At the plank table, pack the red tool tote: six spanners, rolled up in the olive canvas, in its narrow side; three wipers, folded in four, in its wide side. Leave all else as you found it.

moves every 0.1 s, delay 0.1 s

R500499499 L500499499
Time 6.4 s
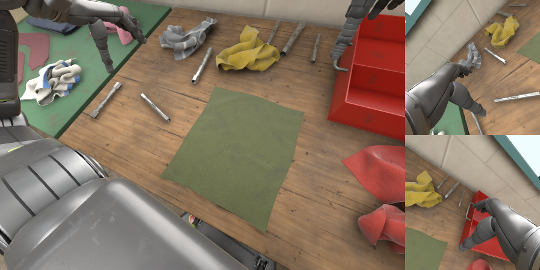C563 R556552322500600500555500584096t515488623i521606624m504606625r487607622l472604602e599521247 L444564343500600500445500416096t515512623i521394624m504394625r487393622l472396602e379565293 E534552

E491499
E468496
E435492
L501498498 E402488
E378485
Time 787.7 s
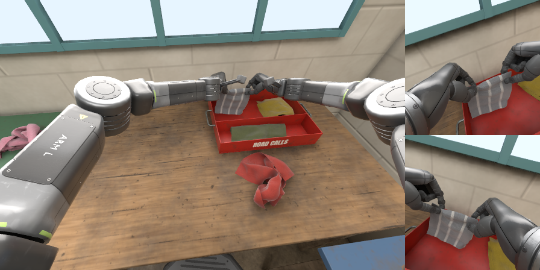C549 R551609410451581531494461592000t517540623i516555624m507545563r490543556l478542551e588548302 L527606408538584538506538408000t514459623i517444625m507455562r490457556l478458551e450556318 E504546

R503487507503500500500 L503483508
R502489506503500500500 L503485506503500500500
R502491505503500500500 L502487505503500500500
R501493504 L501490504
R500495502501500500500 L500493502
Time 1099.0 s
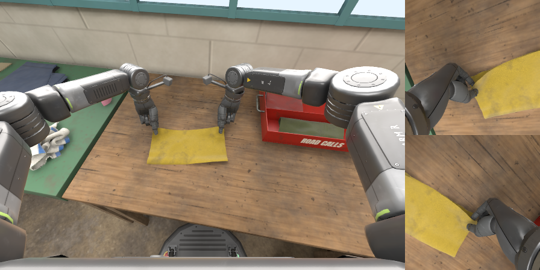C555 R519635352485570430496570571000t515538625i516555625m506543573r490542564l479539558e577558312 L455635350516570431514429431000t515463624i516444626m506457572r490459563l478460557e404565304 E500552

Rt500499500i500501500r500499501 Lr500500502l500500502
Rt500499500i500501500r500499501 Li500500499r500500502
R501498498t500498500i500503500 L501498498t500502500i500497500
Rt500499500i500501500e498496501 Lt500501500i500499500r500501501l501501501
R501498498t500496500i499505500 L501498498t500505500i499495501
R500497498t500499500i499502500 L501498498t500502500i499498500
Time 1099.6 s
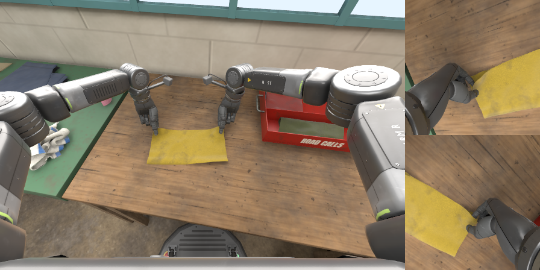C555 R519635352485570430496570571002t515535624i516559625m506544574r490540566l479539560e577557312 L455635350516570431514429431001t515465625i516441625m506457574r490460566l479461560e404565304 E500552

R500497497t500494500i499506500 L501497497t500505500i499494500
R500497497t500498500i500502500 Lt500502500i500498500
R501497499t500494500i499505500 L500496499t500504500i499495500
R501496501t500499500i500501500 L500496501t501501500i500499500
R501495504t500496500i499504500 L501495504t501504500i500496500
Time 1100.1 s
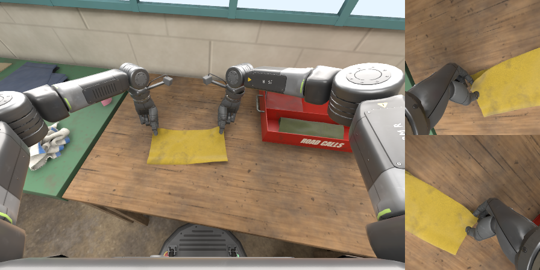C555 R519634351485570430496570571010t515529624i515564625m506544574r490540566l479539560e578556312 L455634350516570431514429431009t515470625i515436625m506457574r490460566l479461560e404564304 E500552

R500495507i500503500 L501495507t500503500
R500493510 L501492510
R500490511 L501490511
R501487510 L501486511e510492507
R501483510 L501483510e509490506
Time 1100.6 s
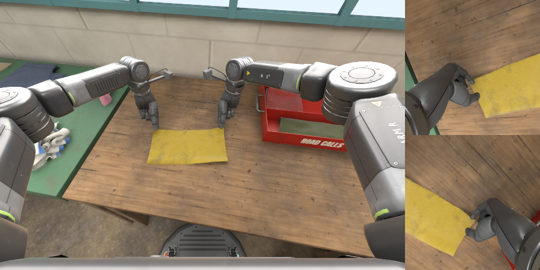C555 R519630356485570430496571571015t515526624i515567625m506544574r490540566l479539560e575556312 L455631354516570431514429431013t515473625i515433625m506457574r490460566l479461560e407563306 E500552

R501481508 L501481508
R501480507 L500481506
R500484504 L500484504
R500489502 L500488503
R500494501 L501493501
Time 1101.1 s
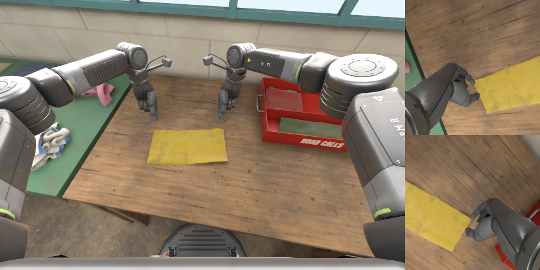C555 R519622360485570430496570571015t515526624i515567625m506544574r490540566l479539560e572552313 L455622359516570431514429431013t515473625i515433625m506457574r490460566l479461560e410559308 E500552

hold
R501498499
L500499499
hold
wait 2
R500498497501502500500 L501498499501501499500
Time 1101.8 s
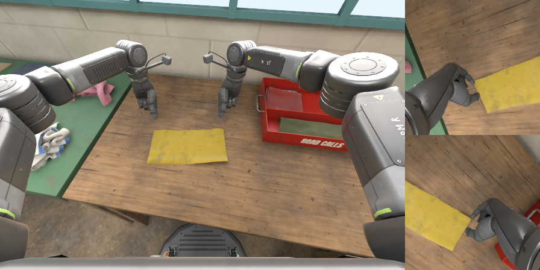C555 R519621360485570430496570571015t515526624i515567625m506544574r490540566l479539560e572552313 L455621359516570431514429431013t515473625i515433625m506457574r490460566l479461560e410558308 E500552

R499498495502504500500t501498500i500502500 L502496500502503498500t500501500i500499500
R499496492504507500500 L503494500503505498500
R498495489506510500500t500497500i500503500 L504492501505507497500t500502500i500498500
R497494486508513500500 L506491501507509496500
R496493484509515500500t500497500i500503500 L506490501508510495500t500502500i499498500
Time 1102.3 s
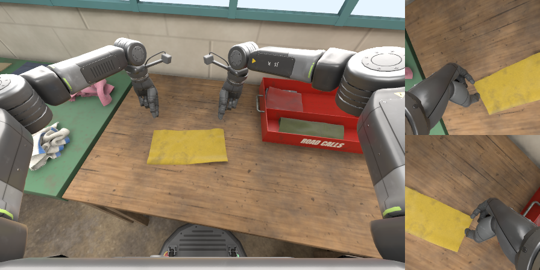C555 R518620357477574437505565575018t515524624i515570625m506544574r490540566l479539560e578549311 L456619360513574434506433426015t515475625i515432625m506457574r490460566l479461560e409558307 E500552

R496493483510516500500 L506489501508511495500t500502500
R496493482510516500500t500497500i500503500 L506489502508511495500t500502500i499498500
R495493483509516500500t500497500 L506490502508511495500t500502500i500498500
R495493483509516500500t500497500i500503500e507480494 L505490502507511495500
R495494483509516501500t500497500i500503500e504480495 L505490502507511495500t500502500i500498500e495498497
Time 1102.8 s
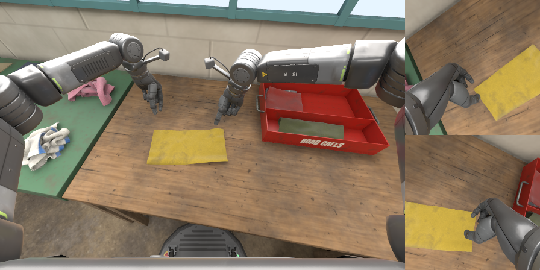C555 R515617350463584460528551581024t515520624i515574625m506544574r490540566l479539560e588539307 L459615362508581443484444419019t515477625i515429626m506457574r490460566l479461560e405557306 E500552

R495494482509516501500t500497500 L506490502508511495500e495496497
R495493483509516500500t500497500i500503500 L506489502508511495500t500502500i500498500
R494494482509516500500t500497500 L506491501508511495500
R493496483509516499500t500497500i499503500 L507492500507511494500t500502500i500498500
R492499484508516498500 L507494500506512494500
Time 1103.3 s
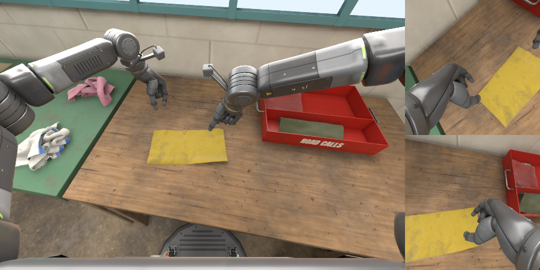C555 R511615342455588487550538578030t515516624i515578625m506544574r490540566l479539560e588530305 L462611364505588453463458417023t514479625i515426626m506457574r490460566l479461560e402556304 E500552

R489501486507516498500t500497500i500503500 L509497499504514493500t501503500i500498500
R486504486506517497500 L510499499503515493500
R485506486506517496500t500497500i500503500 L512501498502516493500t500503500i500497500
R485507486506516496500 L512502497502517493500t500502500i500498500
R485507486505516496500t500497500i500503500e463512510 L513503496501517492500t500503500i500497500
